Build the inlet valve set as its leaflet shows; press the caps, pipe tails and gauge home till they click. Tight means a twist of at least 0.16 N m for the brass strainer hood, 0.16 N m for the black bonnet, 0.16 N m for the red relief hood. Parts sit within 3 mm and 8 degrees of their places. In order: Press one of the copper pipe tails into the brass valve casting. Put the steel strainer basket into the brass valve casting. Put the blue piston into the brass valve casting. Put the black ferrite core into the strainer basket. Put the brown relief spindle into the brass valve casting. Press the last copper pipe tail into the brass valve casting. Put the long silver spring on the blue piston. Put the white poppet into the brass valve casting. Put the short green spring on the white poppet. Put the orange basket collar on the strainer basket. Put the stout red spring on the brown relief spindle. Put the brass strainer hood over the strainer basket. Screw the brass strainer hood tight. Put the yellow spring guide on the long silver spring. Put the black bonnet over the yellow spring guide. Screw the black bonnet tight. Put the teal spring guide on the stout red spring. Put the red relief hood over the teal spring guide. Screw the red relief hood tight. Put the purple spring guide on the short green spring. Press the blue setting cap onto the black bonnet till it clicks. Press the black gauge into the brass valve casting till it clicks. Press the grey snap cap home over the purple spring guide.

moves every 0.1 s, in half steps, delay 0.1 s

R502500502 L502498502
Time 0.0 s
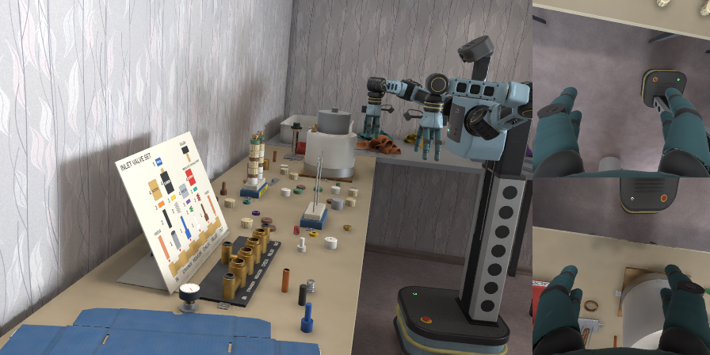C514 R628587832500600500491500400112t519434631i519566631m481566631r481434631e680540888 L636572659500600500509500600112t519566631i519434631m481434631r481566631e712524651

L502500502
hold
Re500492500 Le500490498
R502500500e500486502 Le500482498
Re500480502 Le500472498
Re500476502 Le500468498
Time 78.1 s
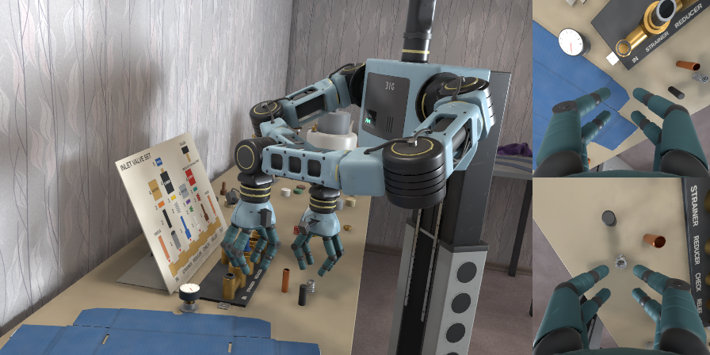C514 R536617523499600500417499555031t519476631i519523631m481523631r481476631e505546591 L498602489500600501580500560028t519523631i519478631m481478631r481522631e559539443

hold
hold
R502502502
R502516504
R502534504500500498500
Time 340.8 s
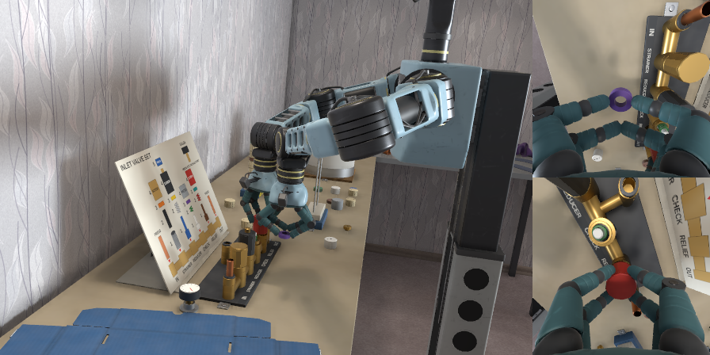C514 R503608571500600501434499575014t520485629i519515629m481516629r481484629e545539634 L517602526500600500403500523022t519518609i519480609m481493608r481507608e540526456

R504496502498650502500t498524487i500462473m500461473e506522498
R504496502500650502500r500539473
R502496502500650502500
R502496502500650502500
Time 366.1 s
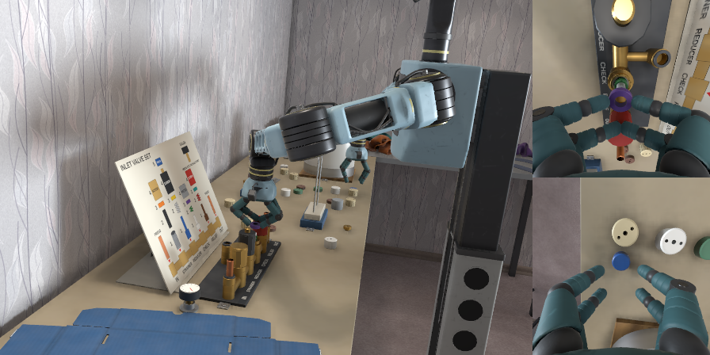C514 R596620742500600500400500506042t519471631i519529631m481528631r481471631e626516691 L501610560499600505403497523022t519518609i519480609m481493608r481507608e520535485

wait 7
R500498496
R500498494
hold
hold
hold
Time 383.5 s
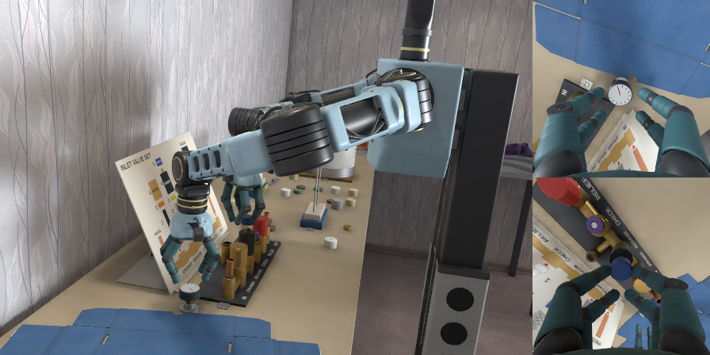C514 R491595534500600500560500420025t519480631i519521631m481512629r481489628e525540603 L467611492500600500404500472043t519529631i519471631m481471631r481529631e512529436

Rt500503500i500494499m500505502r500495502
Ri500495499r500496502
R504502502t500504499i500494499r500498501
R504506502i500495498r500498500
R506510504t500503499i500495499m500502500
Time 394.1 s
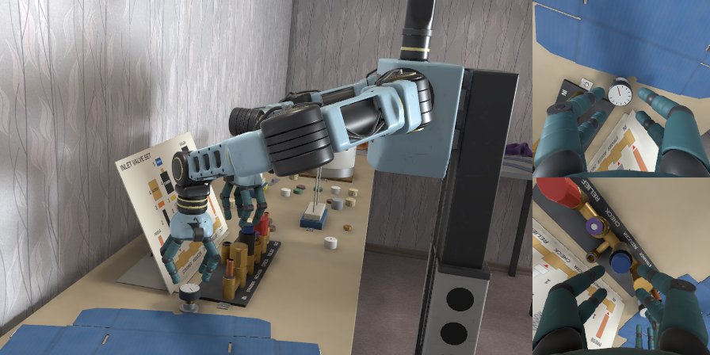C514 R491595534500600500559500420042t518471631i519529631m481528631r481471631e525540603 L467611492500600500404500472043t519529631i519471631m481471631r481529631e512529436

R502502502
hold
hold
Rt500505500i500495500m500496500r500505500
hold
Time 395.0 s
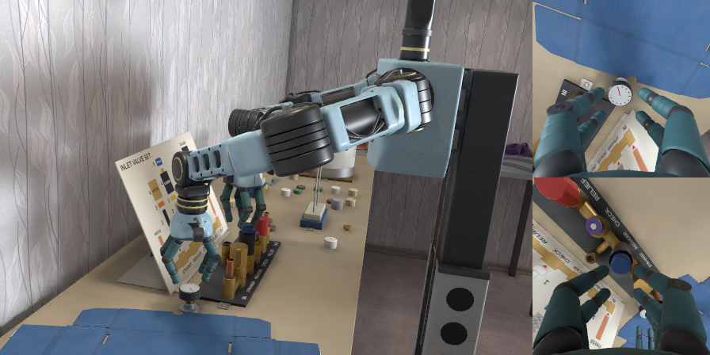C514 R491595534500600500559500420027t518479631i519522631m481523631r481478631e525540603 L467611492500600500404500472043t519529631i519471631m481471631r481529631e512529436

Rt500505500i500495500m500496500r500505500
Rt500505500i500495500m500496500r500505500
Rt500505500i500495500m500496500r500505500
Rt500505500i500495500m500496500r500505500
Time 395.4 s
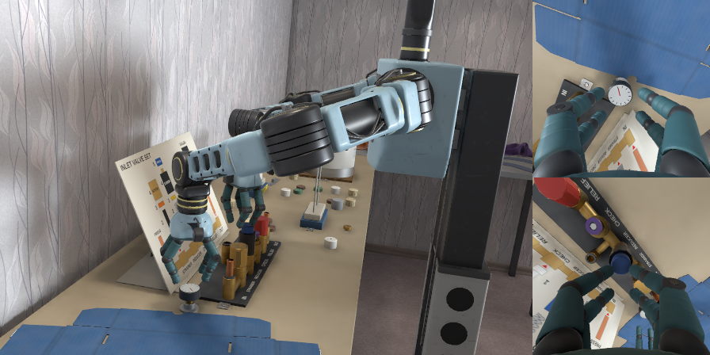C514 R491595534500600500559500420016t518484631i519517631m481518631r481484631e525540603 L467611492500600500404500472043t519529631i519471631m481471631r481529631e512529436

Rt500505500i500495500m500496500r500505500
Rt500505500i500495500m500496500r500505500
Rt500505500i500495500m500501500r500505500
Rt500505500i500495500r500505500
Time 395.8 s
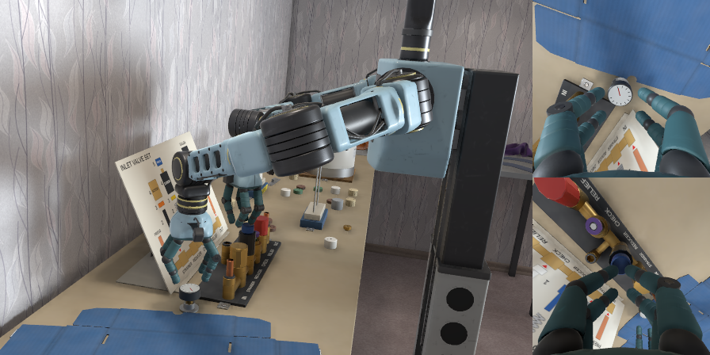C514 R491595534500600500559500420005t518490631i519511631m481515631r481489631e525540603 L467611492500600500404500472043t519529631i519471631m481471631r481529631e512529436

Rt500505500i500495500r500505500
Rt500504500i500495500r500505500
Rt500501500i500499500m500500501r500501500
Rt500511494i500483491m500482493r500516491
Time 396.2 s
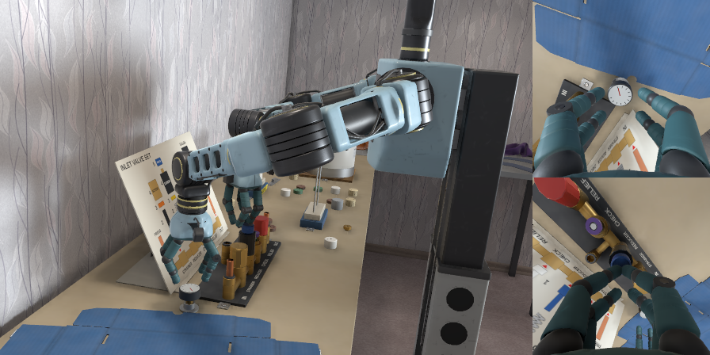C514 R491595534500600500559500420000t518494632i519508632m481517631r481494631e525540603 L467611492500600500404500472043t519529631i519471631m481471631r481529631e512529436

Rt500508497i500489495m500489497r500509496
Rt500512494i500483491m500483493r500515492
Rt500504498i500493497m500498499r500502499
Rt500502498i500496498m500501500r500499500
Rt500502499
R502504502500500502500t500502499i500497498
R502510502m500499500
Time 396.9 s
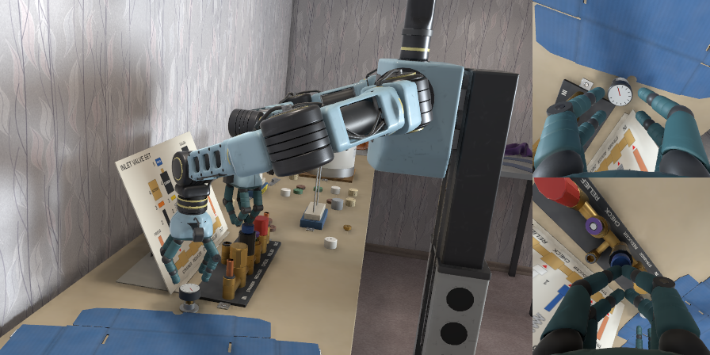C514 R491595534500600500559500420000t518494631i519507631m481512629r481497629e525540603 L467611492500600500404500472043t519529631i519471631m481471631r481529631e512529436

R504516502r500501500
R502518502
R504520502t500509495i500485493m500488495r500511494
R502524502t500524484i500464474m500466478r500532475
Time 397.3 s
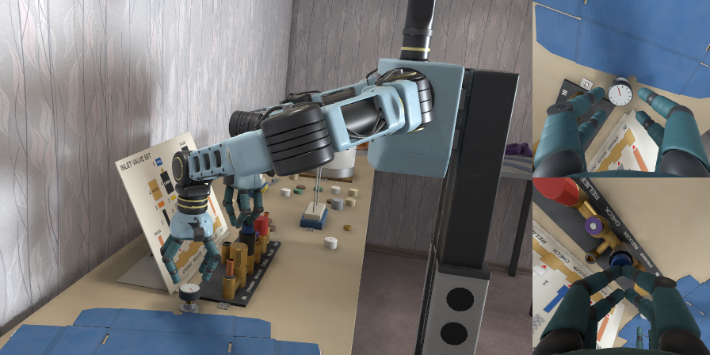C514 R491596534500600500559500420000t518495630i519507630m481511629r481498629e525540603 L467611492500600500404500472043t519529631i519471631m481471631r481529631e512529436

R502524502t500535470i500453450m500454455r500542452
R502524502t500536468i500453446m500454451r500542448
R502524504t500535469
R500526504500500502500t500499502i500500502m500500502r500496503
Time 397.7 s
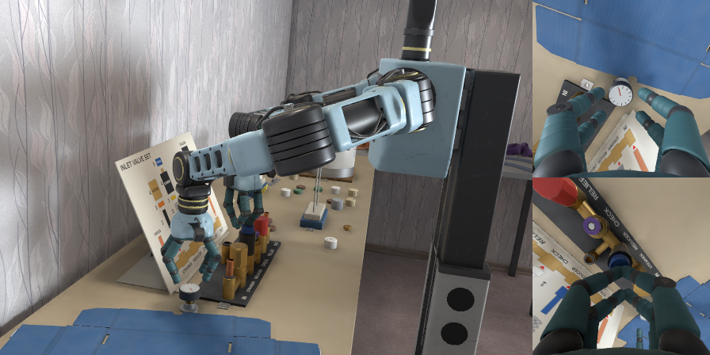C514 R492597534500600500560500420000t518497628i519505628m481509629r481500628e525541603 L468611492500600500404500472043t519529631i519471631m481471631r481529631e512529437

hold
R500528504t500499503r500496503
Rm500496500
Rm500495500
Rt500496502i500504502m500495500
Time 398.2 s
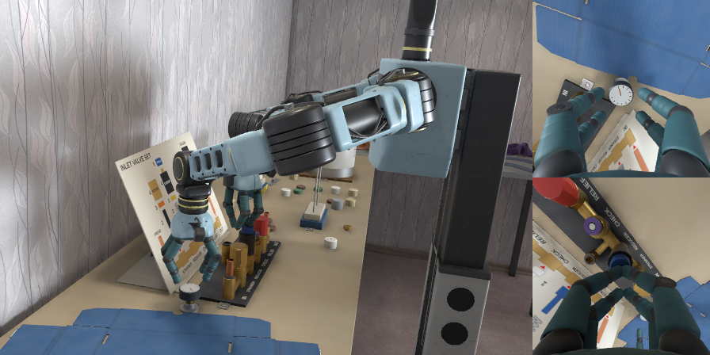C514 R491597534501600501560500420000t518497629i519507629m481509632r481495631e525540602 L468611492500600500404500472043t519529631i519471631m481471631r481529631e512529437

Rt501500500i500498499m500494497r500506497
Rt501516490i500474484m500470480r500530479
R502528504t501528478i500459463m500456457r500545455
R502526504t500534470i500454449m500452443r500547441
R502518504t500533471i500454450m500453444r500546442
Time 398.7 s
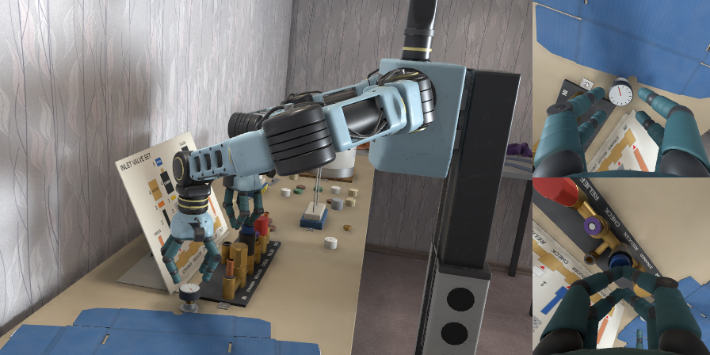C514 R491597534501600501560500420000t519497628i519506628m481506630r481498630e525541602 L468611492500600500404500472043t519529631i519471631m481471631r481529631e512529437

R500510506t500533472r500546443
R500500506i500455451
R500492506
R502484504
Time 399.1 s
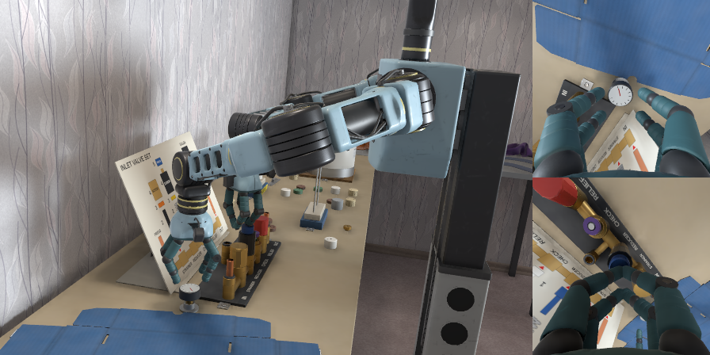C514 R491597534501600500560500420000t518498627i519506628m481506630r481498630e525541603 L467612492500600500404500472043t519529631i519471631m481471631r481529631e512529436

R502478502
R504480502i500454450 L504498502
hold
R504494500
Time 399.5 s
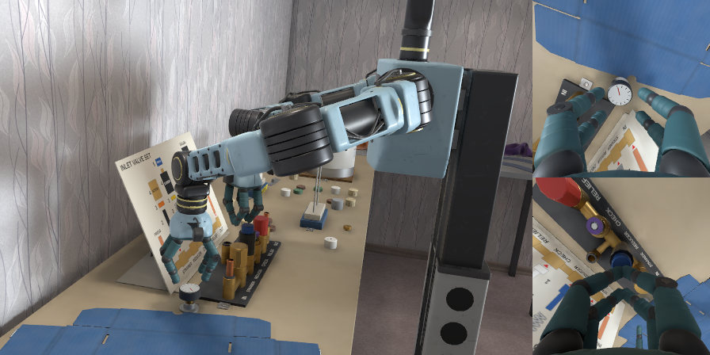C514 R491595534500600500560500420000t518498627i519506628m481506630r481498630e525539603 L467611492500600500404500472043t519529631i519471631m481471631r481529631e512529436

hold
Rt500531474i500456453m500455448r500544447
Rt500526479i500460462m500458458r500541456
Rt500522485i500465471m500463467r500536466 L502502502
Rt500516489i500472479m500470476r500530475 L504518502
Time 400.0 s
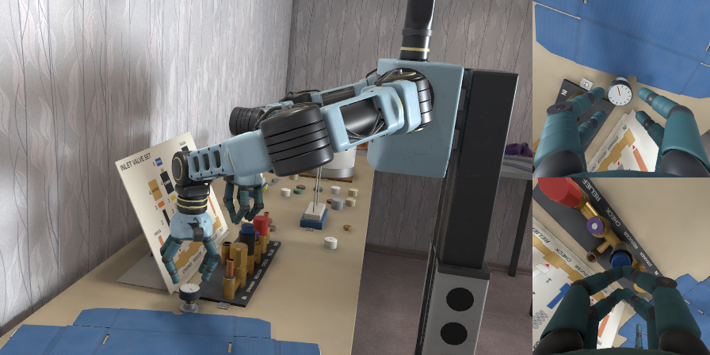C514 R491594534500600500559500420000t518497628i519506629m481507630r481498630e525539603 L467611492500600500404500472043t519529631i519471631m481471631r481529631e512529436

Rt500511493i500479486m500477483r500522482 L504536502
Rt500505497i500488493m500486490r500514490 L504544502
Rt500499500i500498498m500495496r500504496 L504542502
Rt500495502i500504501m500502500r500498500 L504536502
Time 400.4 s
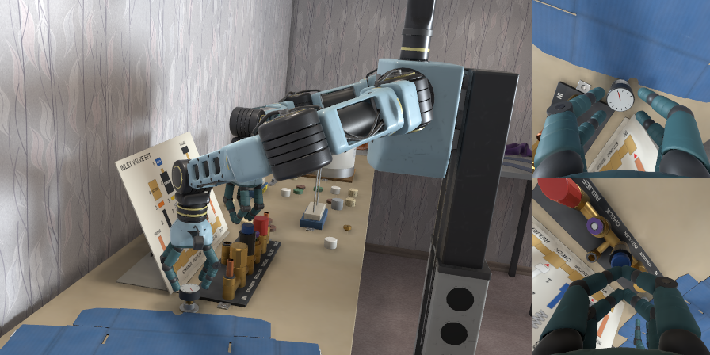C514 R491594534500600500560500420000t518495628i519507628m481508629r481497629e525539603 L467617492500600500404500472043t519529631i519471631m481471631r481529631e512531438

Rt500496501i500504501r500498500 L504526502
L502516500
Rt500515492i500479487m500478486r500521485
Rt500529479i500461466m500462464r500538463
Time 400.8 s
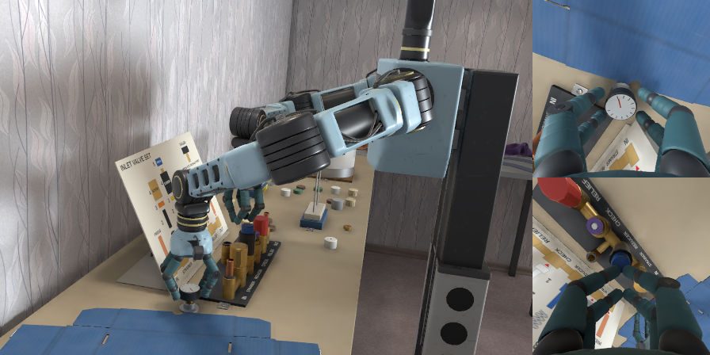C514 R491594534500600500560500420000t518494628i519507628m481508629r481496628e525539603 L467621492500600500404500472043t519529631i519471631m481471631r481529631e511533439

Rt500533470i500457450m500458448r500541446 L502500502
Rt500527477i500462461m500462458r500537457
Rt501522483i500467470m500467468r500532467
Rt501517488i500473478m500473476r500526476
Rt501511492i500480485m500479484r500520484
Rt500506496i500488492m500486491r500512491
Rt499500500i500498498m500494498r500504498
Rt500494503i500507503m500503503r500496503
Rt500494503i500507503m500504503r500496503
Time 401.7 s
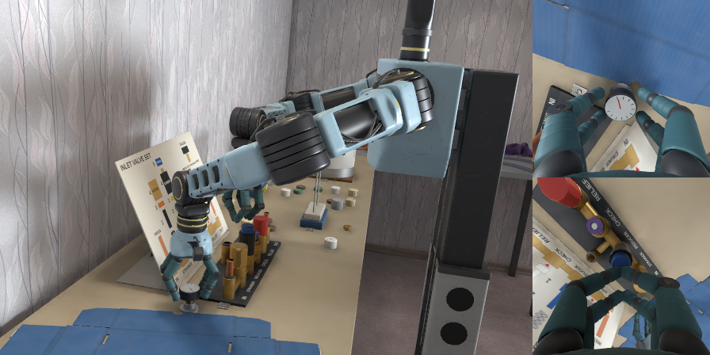C514 R491594534500600500560500420000t518493627i519507626m481509627r481496626e525539603 L467621492500600500404500472043t519529631i519471631m481471631r481529631e511533439

Ri500506503
Rt500516491i500478486m500477485r500523485
Rt500531477i500459463m500459462r500540461
Rt500535471i500456451m500457450r500542449
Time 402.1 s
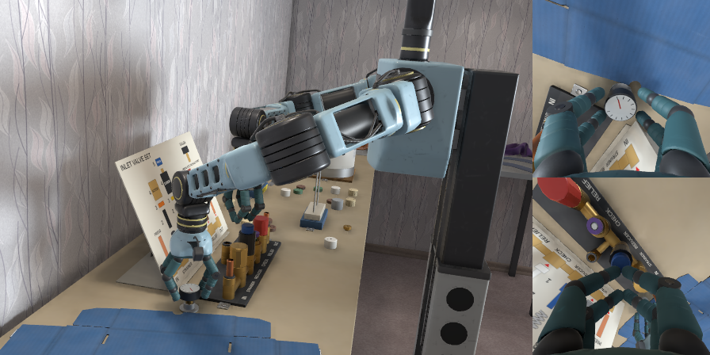C514 R491594534500600500560500420000t518495626i519505625m481507627r481498626e525539603 L467621492500600500404500472043t519529631i519471631m481471631r481529631e511533439

Rt500528477i500462460m500460456r500538455
Rt500523483i500467469m500464466r500534465
Rt500519487i500473477m500470474r500528473
Rt500513492i500479485m500476482r500522482
Rt500508496i500487491m500483489r500515489
Rt500502499i500495497m500491495r500508495
Rt500497503i500504502m500500501r500500501
Rt500494504i500508504m500504503r500495503
Rt500495503r500496503
Rt500503499i500496499m500494498r500505498
Rt500522486i500470479m500470478r500529478
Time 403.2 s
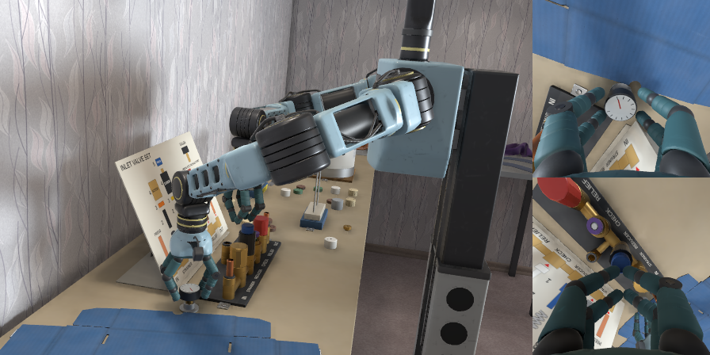C514 R491594534500600500560500420006t518490630i519512629m481511629r481494628e525539603 L467621492500600500404500472043t519529631i519471631m481471631r481529631e511533439

Rt500534473i500456456m500456455r500542454
Rt500531473i500460455m500458452r500540451
Rt500525480i500465466m500463462r500536461
Rt500520485i500471475m500468471r500531471
Rt500515490i500477482m500474479r500524479
Rt500509494i500484489m500481487r500518487
Rt500504498i500493495m500489493r500510493
Rt500498501i500501500m500497499r500502499
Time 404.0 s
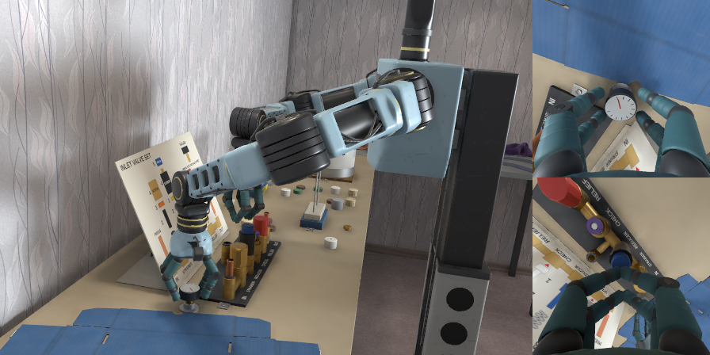C514 R491594534500600500560500420000t518494627i519506625m481508627r481497626e525539603 L467621492500600500404500472043t519529631i519471631m481471631r481529631e511533439

Rt500494504i500508504m500504503r500495503
hold
hold
Rt501517491i500478487m500476485r500523485
Rt501532476i500459463m500458461r500540461
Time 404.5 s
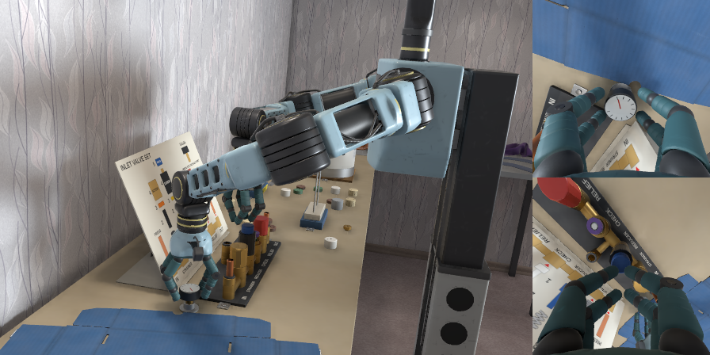C514 R491594534500600500560500420001t518492629i519509627m481508628r481496627e525539603 L467621492500600500404500472043t519529631i519471631m481471631r481529631e511533439

Rt500535469i500456451m500457449r500542449
Rt500528477i500463463m500461458r500537458
Rt500522483i500469472m500466467r500532468
Rt500517488i500475480m500471476r500527477
Rt500512492i500482487m500478483r500520484
Rt500507496i500490493m500485490r500513491
Rt500501500i500498499m500493497r500505497
Rt500495503i500507504m500502502r500496503
Rt500494503i500508504m500504502r500495503
Rm500503502
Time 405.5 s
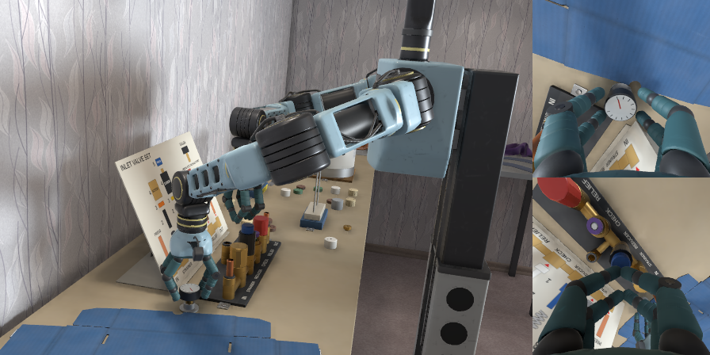C514 R491594534500600500560500420002t519491629i519509627m481510628r481495627e525539603 L467621492500600500404500472043t519529631i519471631m481471631r481529631e511533439

Rt500514492i500481489m500479487r500520487
Rt500530478i500461466m500460465r500539464
Rt500535470i500456452m500456450r500542449
Rt500527479i500464464m500461460r500537459
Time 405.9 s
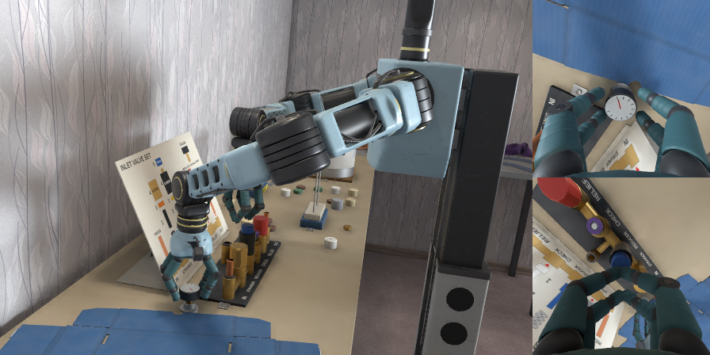C514 R491594534500600500560500420000t519495626i519505625m481508627r481498625e525539603 L467621492500600500404500472043t519529631i519471631m481471631r481529631e511533439

Rt500522484i500469473m500466468r500532468
Rt500517489i500475481m500472477r500526477
Rt500512493i500482488m500478485r500519485
Rt500506497i500490494m500486491r500512491
Rt500500501i500499500m500494498r500504498
Rt500494503i500508504m500503502r500496503
Rt500494503i500508504m500504503r500495503
Rt500496502
Rt500515492i500480488m500479487r500520487
Rt500530478i500460466m500460464r500539464
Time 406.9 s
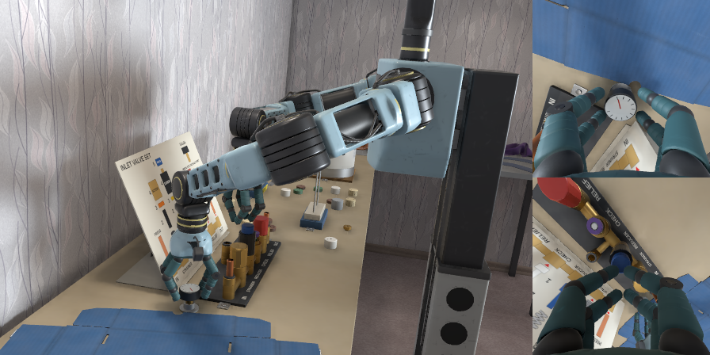C514 R491594534500600500560500420006t519489630i519512628m481511629r481493628e525539603 L467621492500600500404500472043t519529631i519471631m481471631r481529631e511533439

Rt500535470i500456451m500456449r500542449
Rt500527478i500464464m500461459r500537459
Rt499522485i500469473m500466469r500532469
Rt499517489i500475481m500472477r500526477
Rt499511493i500482488m500479484r500519485
Rt500506497i500490494m500486491r500512492
Rt500500501i500499499m500494497r500504498
Rt500495503i500508504m500503502r500496503
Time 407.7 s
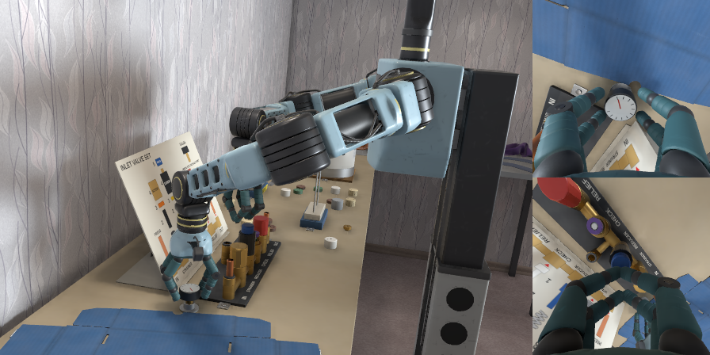C514 R491594534500600500560500420000t518494627i519505625m481508627r481497625e525539603 L467621492500600500404500472043t519529631i519471631m481471631r481529631e511533439

Rt500495503i500508504m500504503r500495503
hold
Rt500514492i500480488m500478487r500520487
Rt500530478i500460466m500460464r500539464
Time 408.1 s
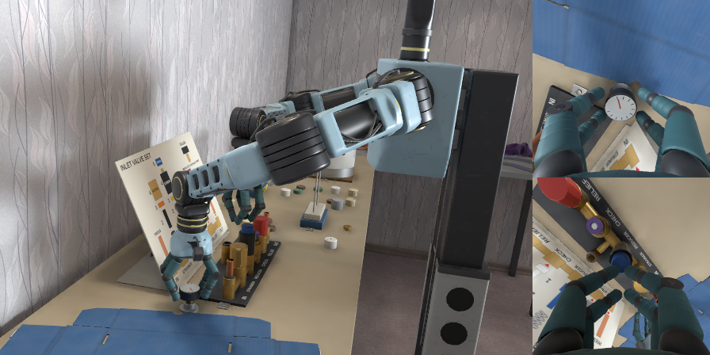C514 R491594534500600500560500420001t518492629i519509627m481509628r481496627e525539603 L467621492500600500404500472043t519529631i519471631m481471631r481529631e511533439

Rt500535470i500456451m500456449r500542449
Rt500528477i500463462m500460457r500538457
Rt500523482i500468470m500465465r500533466
Rt500518487i500474479m500470474r500527475
Rt500513492i500480486m500477482r500521483
Rt500507496i500488492m500483489r500514490
Rt500502500i500496498m500491496r500506497
Rt500496503i500505503m500500501r500498502
Rt500494503i500508504m500504503r500495503
R504496506i500508504 Lt500494500i500506500m500506500r500494500
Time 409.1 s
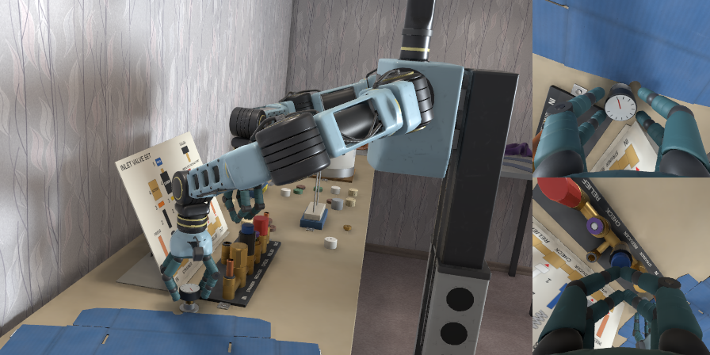C514 R491594534500600500560500420000t518492628i519507626m481509628r481496626e525539603 L467621492500600500404500472043t519529631i519471631m481471631r481529631e511533439

R508484524500506500500t500493502i500509503m500508502r500490503 Lt500488500i500512500m500512500r500488500
R516472548500512500500t500486502i500514503m500515502r500481503 L504498502t500487500i500512500m500512500
R526464586500522500500t500481502i500518502m500519502r500476503 Lt500497500i500503500m500503500r500498500
R535462620500530500500 Lt500488495i500520492m500520492r500481493
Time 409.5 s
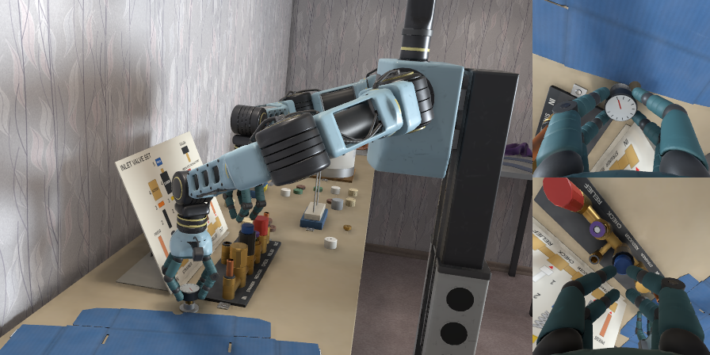C514 R492592538499600500557500418021t518481631i519519630m481519630r481484630e525539610 L467621492500600500404500472026t519520632i519478632m481478632r481521631e511533439

R543466646500536500500t500492500i500508501r500490501 Lt500472484i500542474m500542473r500460475
R547470660500540500500t500498499m500503500 Lt500461472i500552452m500553451r500448453
R549474664500542498500t500501499 Lt499462473i500551452m500552451r500449452
R551478666502542498500i500499500m500499500r500501500 Lt499464475i500551452m500551452r500450453
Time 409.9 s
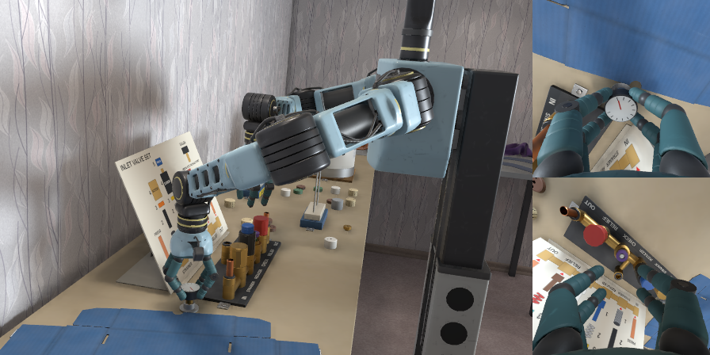C514 R498587560499600499540500408043t518470631i519530631m481530631r481470631e534538632 L468621492500600500404500472018t520516629i519482630m481481630r481518630e511533439

R551478666502542498500 Lt498466477
R551476666502542498500t500501500m500498500 L502496500
R551472664502542498500i500499500r500501500 L502480500
R551470664502542498500i500499500r500501500 L504460502
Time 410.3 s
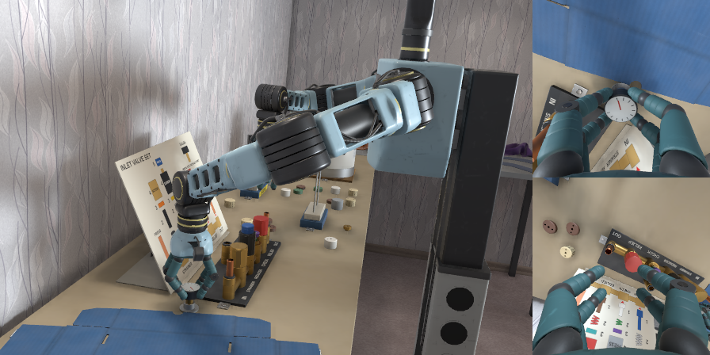C514 R506583585499600499519500402041t518471631i519529631m481529631r481471631e551535651 L468621492500600500404500472018t520516629i519482630m481481630r481518630e511533438

R553474664502542498500t500501500 L506444514
R557480664502542498500i500499500m500499500r500502500 L510436528
R557490664500542498500i500499500 L516430548e486478510
R559498664500542498500 L522430566e478478520
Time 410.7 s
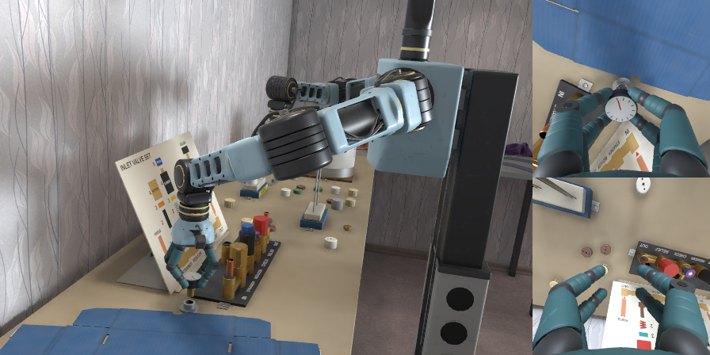C514 R514579610499600500496500400040t518472631i519528631m481528631r481472631e574528663 L468613495500600500404500472018t520516629i519482630m481481630r481518630e511530438

R559502664502542498500 L526432580
R559506662502542500500 L526436590500500500500
R559508662502542500500 L527440596
R561510660502542500500 L529444598
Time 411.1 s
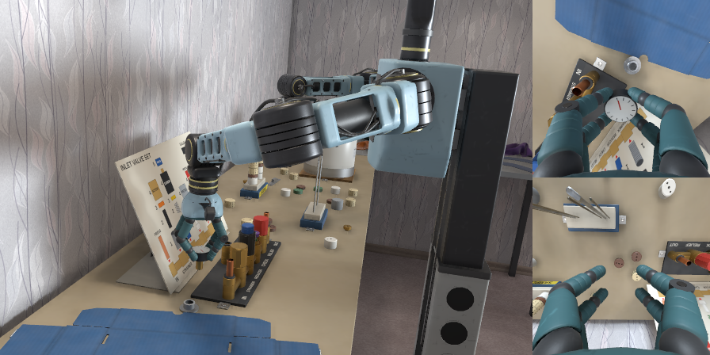C514 R522580636500600499474499404039t518472631i519528631m481528631r481473631e596520666 L472602507499600500404499472018t520516629i519482630m481481630r481518630e507527443

R563514660502542500500 L529446600
R567518656502542500500 L529448600
R575524650502542500500 L531456602500498500500
R585534642502542500500e558472480 L531464604
